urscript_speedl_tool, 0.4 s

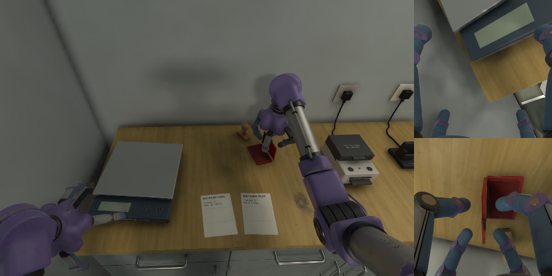R 252 638 645, 5 99 16, -87 -4 50, 61, tips 0 -41 179, 41 0 179, 0 40 179, -40 0 179. L -362 639 299, -12 88 47, 97 0 24, 195, tips 0 110 179, 110 0 179, 0 -110 179, -110 0 179. Camera 713, 0 70 72, 100 0 0

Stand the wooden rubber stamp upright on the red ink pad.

speedl(in_tool([-0.004, 0.047, -0.098, -0.06, -0.24, 0.02]), a=5) # right
rq_move(175) # right
set_thumb([0.000, 0.000, 0.000]) # right
set_index([0.000, 0.000, 0.000]) # right
set_middle([0.000, 0.000, 0.000]) # right
set_ring([0.000, 0.000, 0.000]) # right
speedl(in_tool([0.000, 0.000, 0.000, 0.00, 0.00, 0.00]), a=5) # left
rq_move(0) # left
set_thumb([0.000, 0.000, 0.000]) # left
set_index([0.000, 0.000, 0.000]) # left
set_middle([0.000, 0.000, 0.000]) # left
set_ring([0.000, 0.000, 0.000]) # left
